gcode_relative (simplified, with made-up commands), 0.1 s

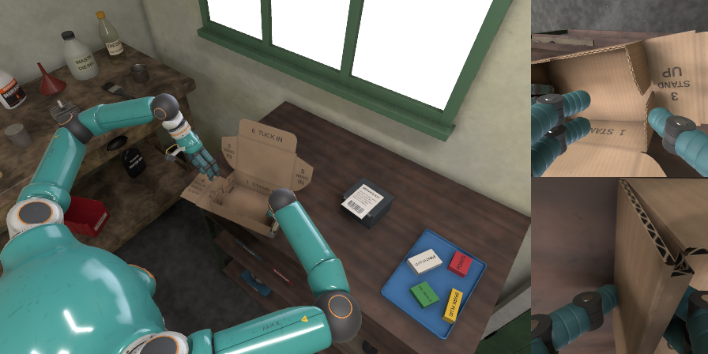R 591 -95 846, 34 25 -91, -31 94 15, 3, tips 0 -8 143, 12 13 147, -12 12 146. L 508 136 975, 8 -39 -92, 7 92 -39, 44, tips 0 31 145, 12 -30 147, -12 -30 147. Base. Camera 115 -469 1735, 48 45 -75, 65 -76 -4

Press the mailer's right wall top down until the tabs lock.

T1 G91 G1 X0.0 Y0.0 Z0.0 A0.0 B0.0 C0.0 S0.0
T2 G91 G1 X0.0 Y0.0 Z0.0 A0.0 B0.0 C0.0 S44.3
M100 (base) -0.4 -3.6 0.0
